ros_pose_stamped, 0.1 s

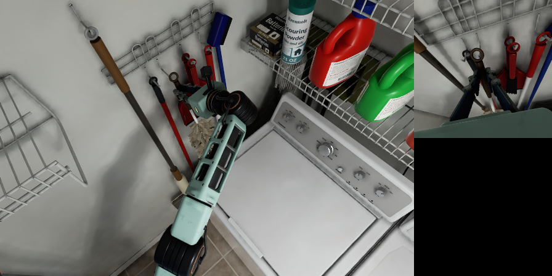R 533 475 526, -10 89 -45, 100 9 -4, 18. Camera 317 -57 1177, 22 45 -86, 77 -62 -13
pose: {position: {x: 0.5331, y: 0.4750, z: 0.5264}, orientation: {x: -0.582, y: -0.622, z: -0.341, w: 0.399}}
gripper: {position: 0.0184}

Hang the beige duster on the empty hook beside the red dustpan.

pose: {position: {x: 0.5334, y: 0.4801, z: 0.5234}, orientation: {x: -0.580, y: -0.623, z: -0.340, w: 0.400}}
gripper: {position: 0.0000}
